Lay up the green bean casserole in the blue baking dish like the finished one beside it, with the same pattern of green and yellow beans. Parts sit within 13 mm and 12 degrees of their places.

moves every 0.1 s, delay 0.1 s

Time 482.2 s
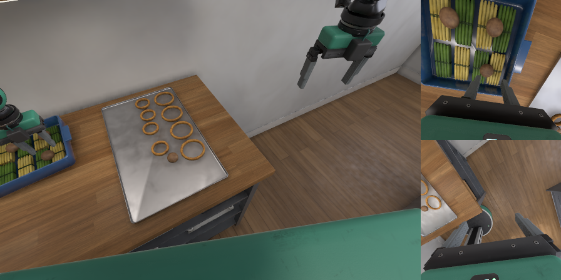C553 R568573352500600500599500514110e627494284 L361626340500600500582500557048e336558251

L554492500500491500500e506500521
L556497500500491500500e507500525
L555500499500491500500
L555499499500491500500
L555499499500490500500
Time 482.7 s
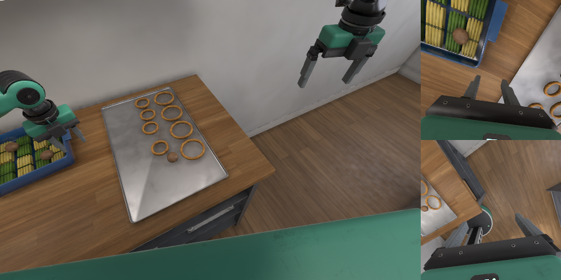C553 R568573352500600500599500514110e627494283 L393623340499600500571500570048e340557265

L555499500500490499500
L555500500500491499500
L555500499500491500500e520502537
L555499499500491500500e524501539
Re499501502 L555499500500491499500e526501539
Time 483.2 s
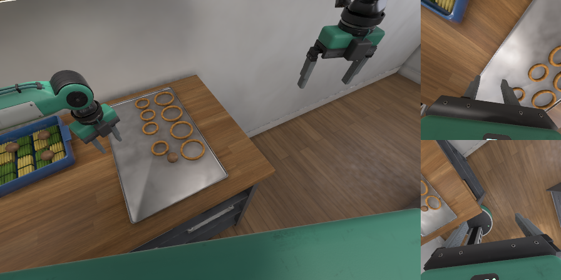C553 R568574351500600500599500514110e627494284 L422625341499600500558500582048e350559283

L555500499500491499500e528502538
L554500499500490500500
L554500500500490500500
L553503500500491499500
L547508499501491499500
